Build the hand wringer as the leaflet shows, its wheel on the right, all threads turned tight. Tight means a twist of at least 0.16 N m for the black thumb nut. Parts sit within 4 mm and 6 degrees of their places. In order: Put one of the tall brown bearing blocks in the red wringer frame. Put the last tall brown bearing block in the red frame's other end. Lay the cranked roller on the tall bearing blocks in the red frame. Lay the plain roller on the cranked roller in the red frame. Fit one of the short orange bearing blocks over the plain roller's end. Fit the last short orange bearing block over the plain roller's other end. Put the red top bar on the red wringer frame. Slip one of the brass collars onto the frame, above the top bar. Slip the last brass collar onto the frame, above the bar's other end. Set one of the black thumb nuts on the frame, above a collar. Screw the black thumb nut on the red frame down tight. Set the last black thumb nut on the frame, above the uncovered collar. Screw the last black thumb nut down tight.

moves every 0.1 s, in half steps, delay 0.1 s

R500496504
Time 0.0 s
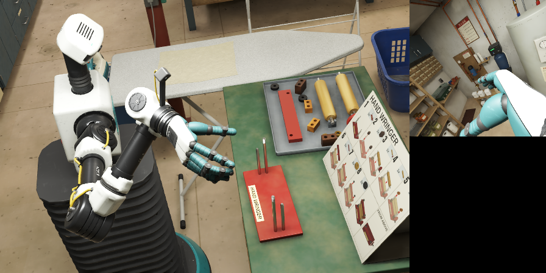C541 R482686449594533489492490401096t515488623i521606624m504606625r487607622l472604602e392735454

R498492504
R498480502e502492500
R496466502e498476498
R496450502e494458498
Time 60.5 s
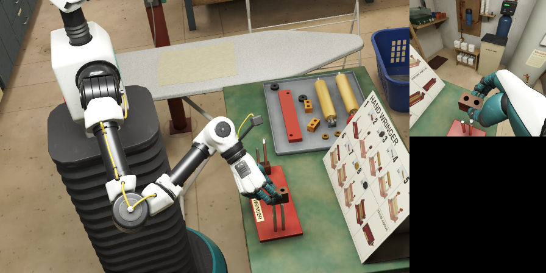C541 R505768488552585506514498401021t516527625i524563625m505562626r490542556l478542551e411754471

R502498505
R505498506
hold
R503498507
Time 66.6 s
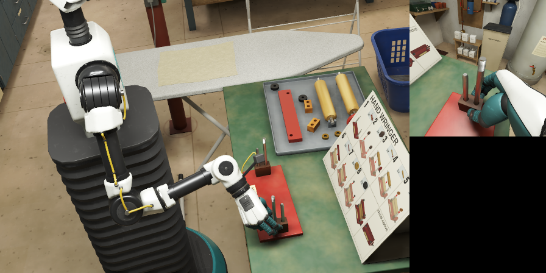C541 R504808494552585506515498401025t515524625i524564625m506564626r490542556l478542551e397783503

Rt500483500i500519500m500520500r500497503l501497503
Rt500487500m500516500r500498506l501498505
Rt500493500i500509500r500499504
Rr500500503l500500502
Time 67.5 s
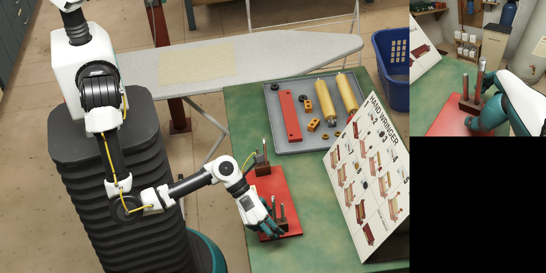C541 R504808494552585506515498401059t515510625i524583626m506583625r490540564l478540558e397783503

R469444499r500500502
R455422498
R453402499497504499500
R461386500496508500500
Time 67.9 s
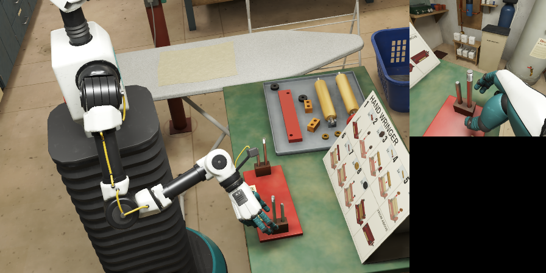C541 R499799494552585506515498401059t515510625i524583626m506583625r490540566l478539559e395779495

R487388506495514498500
R523402512491522495500
R548426518491526495500
R560452521489524496500
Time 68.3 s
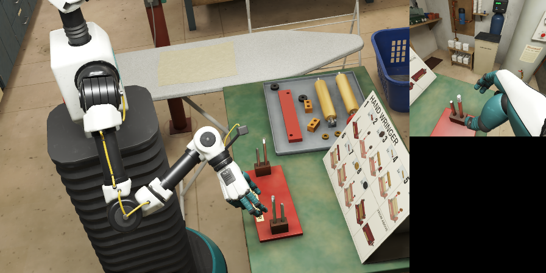C541 R496777493554584496503493400059t515510625i524583626m506583625r490540566l478539559e408781501

R551472516492518497500
R528488509
hold
hold
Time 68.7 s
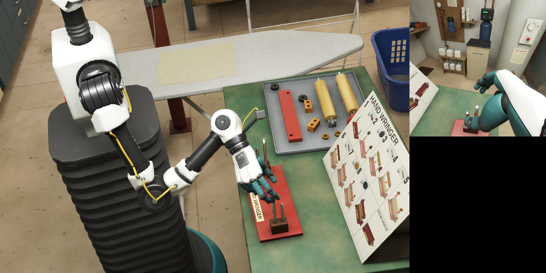C541 R505772496555583487493489401059t515510625i524583626m506583625r490540566l478539559e418783513

hold
hold
hold
R500498504
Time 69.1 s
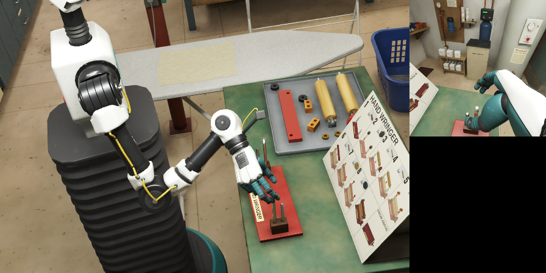C541 R505772495555583487493489401059t515510625i524583626m506583625r490540566l478539559e418783513

hold
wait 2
B500500502
B500500507
B500500517
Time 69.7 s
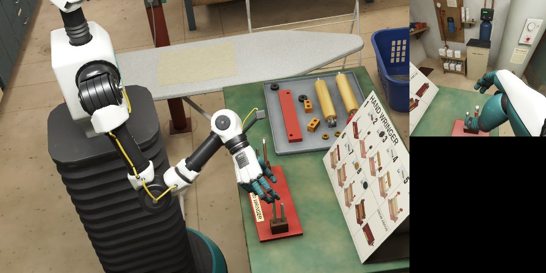C541 R505772496555583488493489401059t515510625i524583626m506583625r490540566l478539559e418783513

B500500527
B500500537
B500500545
B500500554
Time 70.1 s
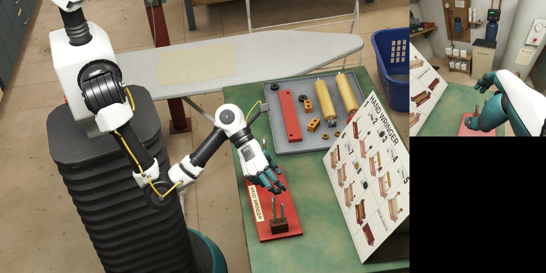C541 R510772505556583491500489401059t515510625i524583626m506583625r490540566l478539559e423783516

B499499561
B499499567
B500500573
B500500576
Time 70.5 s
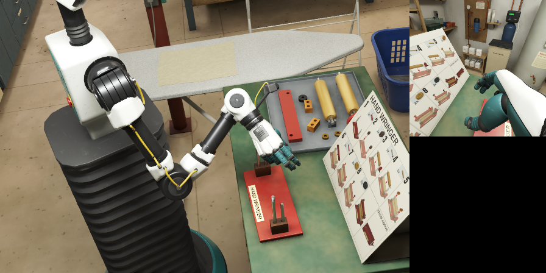C541 R522772528556583501517489402059t515510625i524583626m506583625r490540566l478539559e433783524

B500500581
R498498504 B500500582
B500500584
B499499584
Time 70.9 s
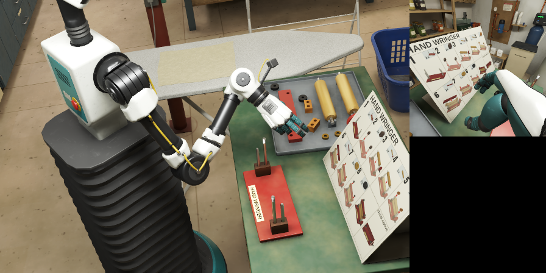C541 R531772567554583516542489410059t515510625i524583626m506583625r490540566l478539559e447783542

B499499583
B500499580
B500500576
B500500572
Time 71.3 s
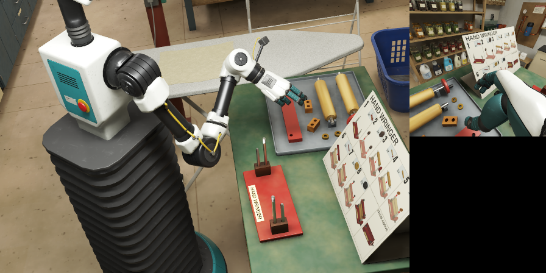C541 R530772598550583527560489421059t515510625i524583626m506583625r490540566l478539559e453783554

B500500566
B500500559
B500500552
B500500543
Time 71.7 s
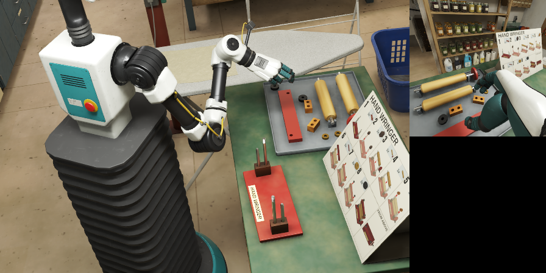C541 R523772630543583537576489436059t515510625i524583626m506583625r490540566l478539559e457783572

B500500534
B499500526
B499499516
hold
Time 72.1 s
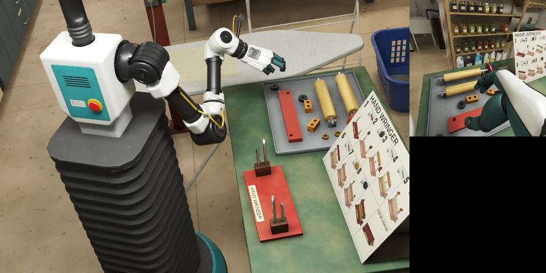C541 R518772643539583540582489443059t515510625i524583626m506583625r490540566l478539559e458783577

hold
hold
hold
R500498500
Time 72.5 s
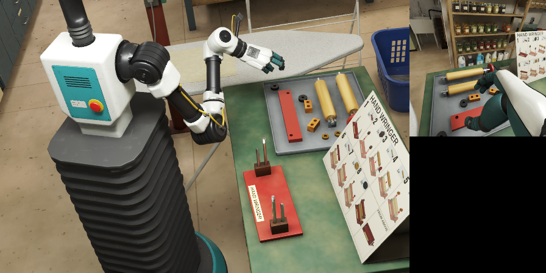C541 R518772643539583541582489443059t515510625i524583626m506583625r490540566l478539559e458783577

R520506499496498502500
R545514495489494505500
R576526490481490509500
R598532486478486511500
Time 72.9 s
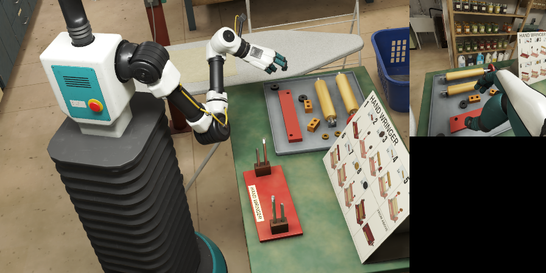C541 R523774643536585538583489446059t515510625i524583626m506583625r490540566l478539559e468779572

R616536484474480513500
R623536482469474513500
R628532478466470510500
R628528475465464507500
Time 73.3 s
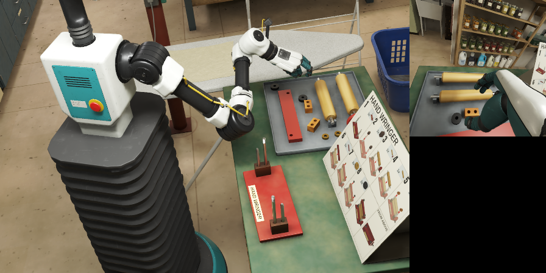C541 R543782639525593527590488458059t515510625i524583626m506583625r490540566l478539559e482767565

R629526473466460503500
R624528473466458500500
R607534477470464498500
R583538483477470498500
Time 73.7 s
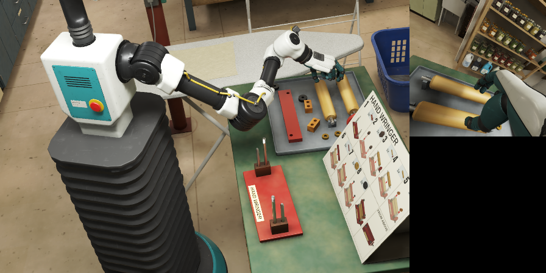C541 R568788634517598510598485486059t515510625i524583626m506583625r490540566l478539559e491757565

R550540491485482497500
R525534496492490497500
R507522500
R500506500500498497500
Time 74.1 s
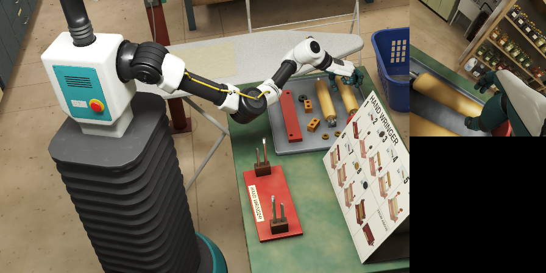C541 R581796631516599500599484502059t515510625i524583626m506583625r490540566l478539559e491758572

hold
hold
hold
hold
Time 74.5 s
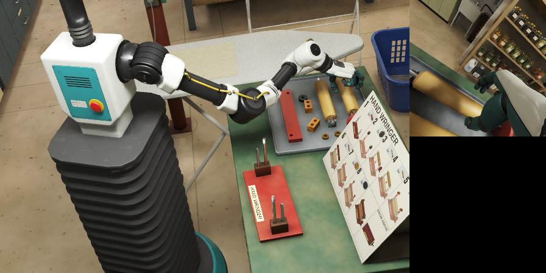C541 R582797631517598500598483502059t515510625i524583626m506583625r490540566l478539559e491758572

hold
R498496499
hold
hold
R497494498
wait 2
R500508500
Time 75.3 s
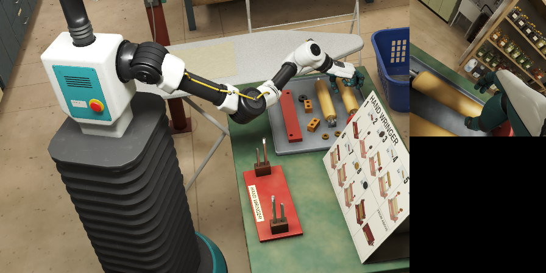C541 R582797630518598500598482502059t515510625i524583626m506583625r490540566l478539559e491758572

R503522502
R505536503500498500500
R505542503
R504538501
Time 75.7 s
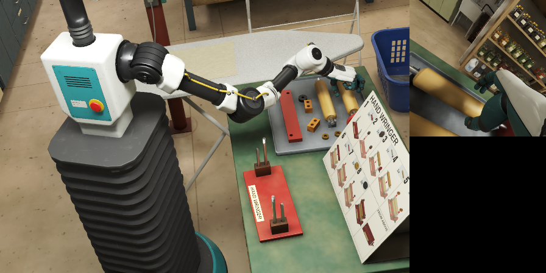C541 R583803631517598500598483503059t515510625i524583626m506583625r490540566l478539559e489760575

R503532500
R501520498
R500514500
hold
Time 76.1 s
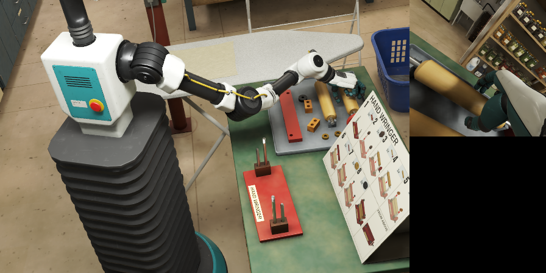C541 R584809631517598501598483503059t515510625i524583626m506583625r490540566l478539559e488761579

hold
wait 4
R497494498
hold
hold
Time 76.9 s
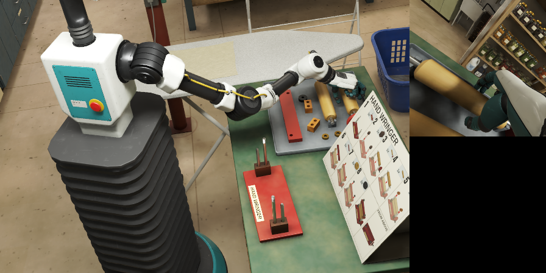C541 R584810631518598501598482503059t515510625i524583626m506583625r490540566l478539559e487761579

R497496498
hold
Rt500503500i500495500m500495500
hold
Rm500495500
Rt500503500i500495500m501495500
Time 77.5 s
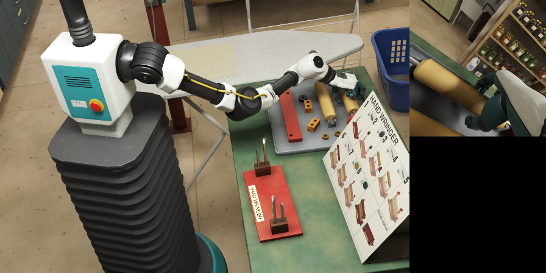C541 R584810631517598501598483503052t515512625i524579626m506579626r490540566l478539559e488761579

Rt500503500i500495500m501495500
Rt500503500i500494500m500495500
Rt500504500i500494500m500495500
Rt500505500i500499500m500499500
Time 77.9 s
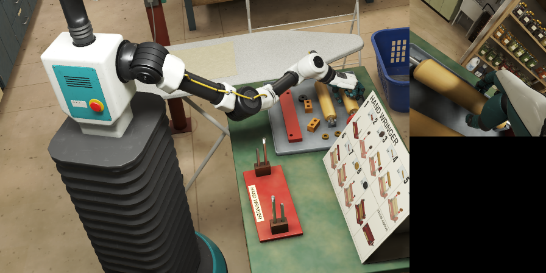C541 R584810631518598501598482503044t515515625i524574626m506574626r490540566l478539559e488761579

Rt500506499
Rt500501499i500497499m500498499
Rt501511498i499491498m500493498r500500499
Rt501521495i499486497m499487496r500500497l501500497
R496492499t502529492i498483496m499484495
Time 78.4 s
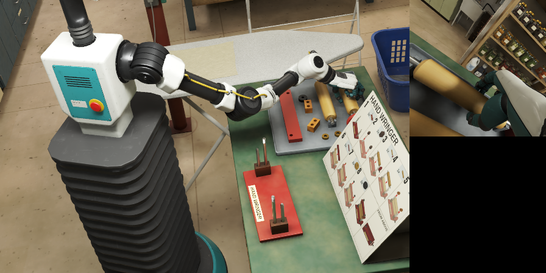C541 R584810631518598500598482503040t515518624i524573626m507574625r490540566l478539559e487761579

R496472499r500500497
R492444501r500500497l501501498
R479412509500494497500r500500497l501501498
R459394520498486496500t503529492r500500497l500500498
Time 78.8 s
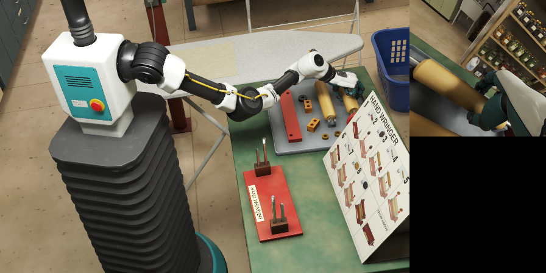C541 R584804631517598500598483503037t515519624i524571625m506572625r490540562l479540556e489760575

R429400535496474492500r500500497l500500498
R407414549494464488500
R390430559494458488500r500501498l500501498
R386436561495458487500
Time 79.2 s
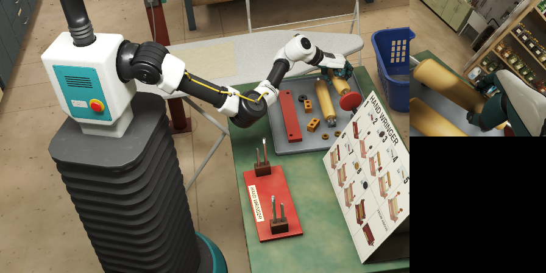C541 R570788639523597501595477522037t515519624i523571625m506571625r490540559l479540553e491758564

R382440564495456487500
R379446564496456485500t502529492r500501499l500501499
R381448565498454486500
R381452565499454484500
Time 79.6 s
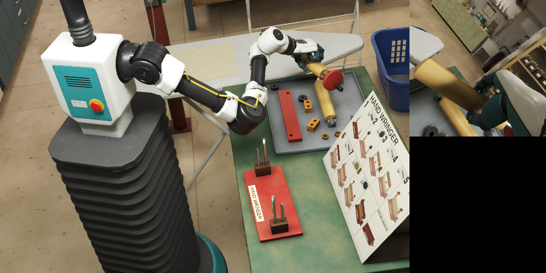C541 R550778649531595505584470546037t515519624i523571625m506571625r490541558l478541552e489760562

R387454560500456486500r499501499
R394460557502460487500
R413466547501466488500
R432472538501474491500
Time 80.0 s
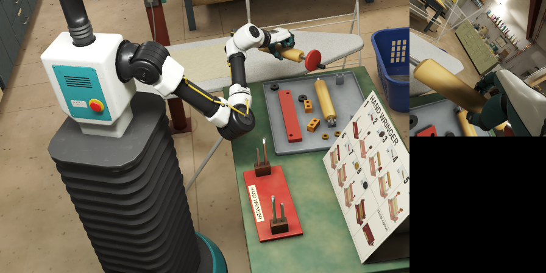C541 R527770663538591516561462570037t515519624i523571625m506571625r490542557l478542551e477773569

R461482521501484496500
R483488507
hold
hold
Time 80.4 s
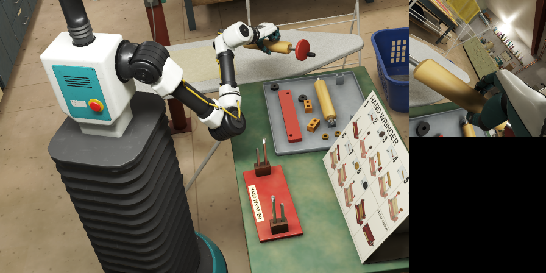C541 R520767667539590520553461575037t515519624i523571625m506571625r490542556l478542551e474775571

hold
hold
R494494501
R494496501
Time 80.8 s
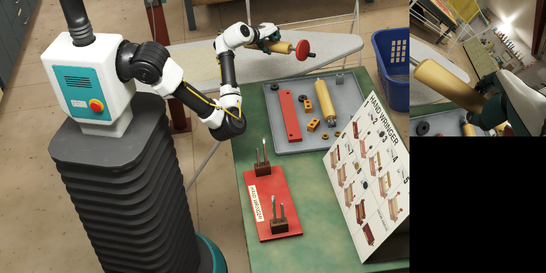C541 R520767666539590520553461575037t515519624i523571625m506571625r490542556l478542551e474775571

hold
hold
Rt501529491r500501499
hold
B500500498
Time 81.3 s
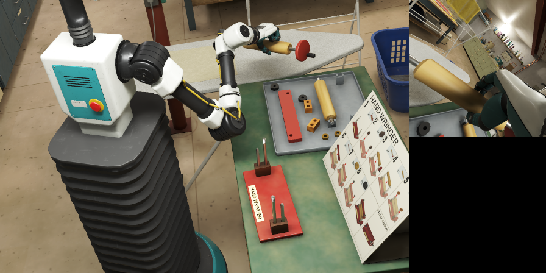C541 R520768667539590520553461575037t515519624i523571625m506571625r490542556l478542551e474775572

B500500493
R496492499 B500500484
B500500475
B500500466
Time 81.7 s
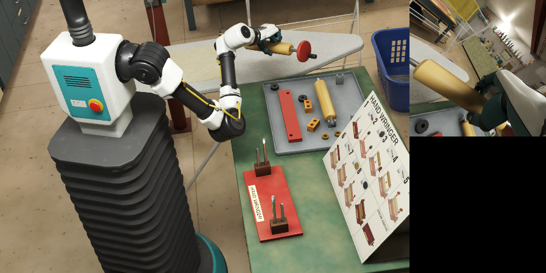C541 R523768663539590518555461573037t515519624i523571625m506571625r490543556l478542551e473775568

B500500458
B500500450
B500500443
B500500437
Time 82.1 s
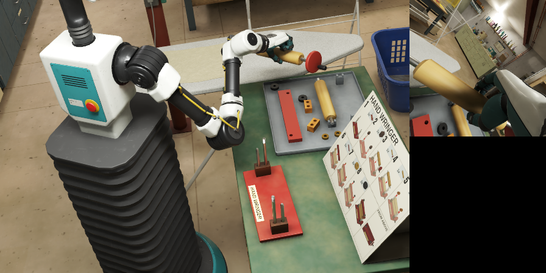C541 R532768644542590513564461566037t515519624i523571625m506571625r490543556l478542551e471775555

B500500432
B500501426
B500501422
B501500418
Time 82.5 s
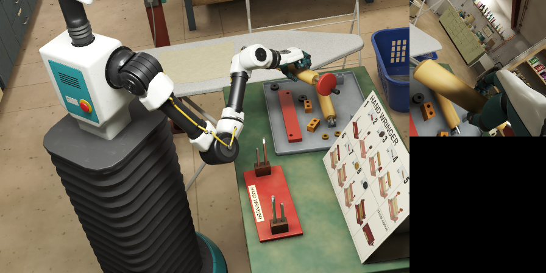C541 R542768612543590505576461551037t515519624i523571625m506571625r490543556l478542551e463775537

B501500417
B500500415
B500500414
B500500415
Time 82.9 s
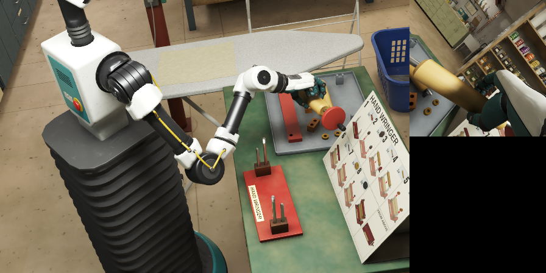C541 R545768572543590494587461531037t515519624i523571625m506571625r490543556l478542551e450775518

B500501416
B500501417
B500500421
B500500425
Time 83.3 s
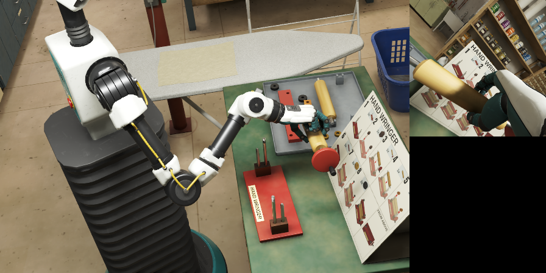C541 R537768532540590484591461509037t515519624i523571625m506571625r490543556l478542551e433775504

B500500430
B501500435
B501500441
B500500448
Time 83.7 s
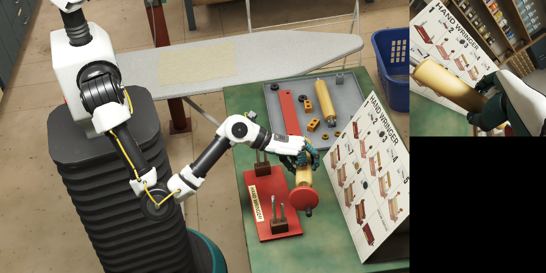C541 R524768502536590476591461491037t515519624i523571625m506571625r490543556l478542551e417775495

B500500456
B500500464
B500500473
B500500481
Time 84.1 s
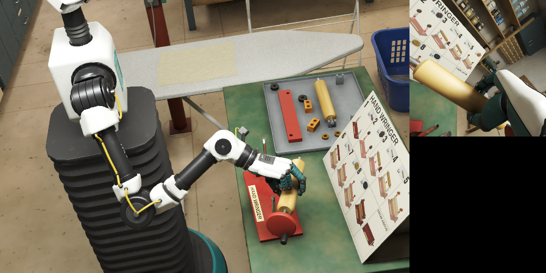C541 R514768485533590472590461480037t515519624i523571625m506571625r490543556l478542551e408775491

R499494503 B500500490
hold
hold
hold
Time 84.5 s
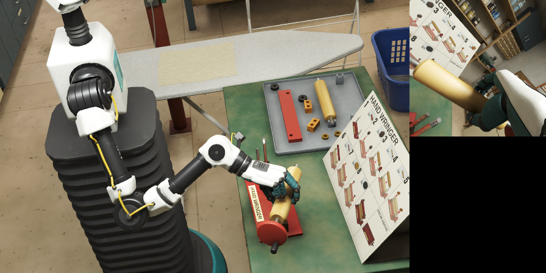C541 R511768481532590471589461477037t515519624i523571625m506571625r490543556l478542551e406775491

hold
hold
R491490523503494505500
R486488548508486512500t501529492
R482486577514476517500
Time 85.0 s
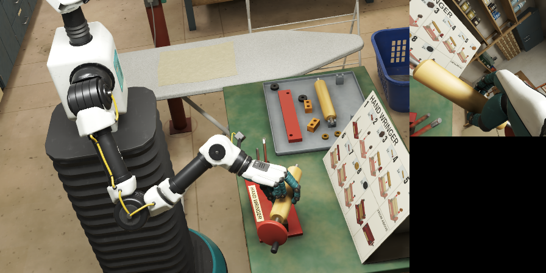C541 R511768482532591472590462478037t515519624i523571625m506571625r490543556l478542551e406775491

R478486597518468519500
R478488614519462518500
R479494620518460517500
R483508608516464513500
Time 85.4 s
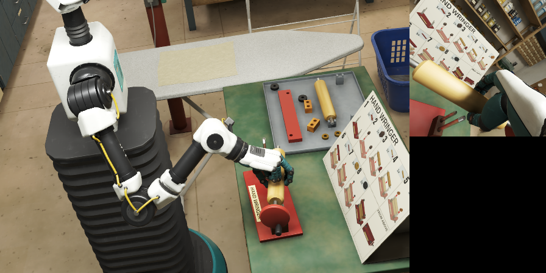C541 R507767503524597490597476496037t514519624i523571625m506571625r490543556l478542551e413778501

R487520585512472511500
R492528553507482507500
R495528528
R497518509501498502500
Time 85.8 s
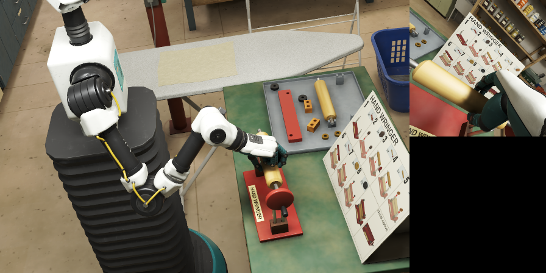C541 R505771518518598500598482511037t514519624i523571625m506571625r490543556l478542551e414782509

hold
hold
hold
hold
